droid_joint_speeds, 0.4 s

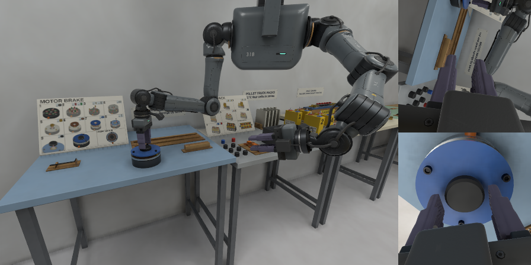R joints 2 -1 47 105 -6 -106 43, 319 -520 931, 0 0 -100, -100 -10 0, 58. L joints 57 13 -75 49 -69 47 94, 467 -60 1024, -40 -88 -26, -11 -23 97, 23. Torso joints 567. Base. Camera 1048 -126 1238, -93 -18 -31, -19 98 0

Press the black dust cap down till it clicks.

[0.00, 0.00, 0.00, 0.01, 0.00, -0.01, 0.00, 0.76, 0.00, 0.00, 0.00, 0.00, 0.00, 0.00, 0.00, 0.76, 0.000, 0.000, 0.000, 0.000]
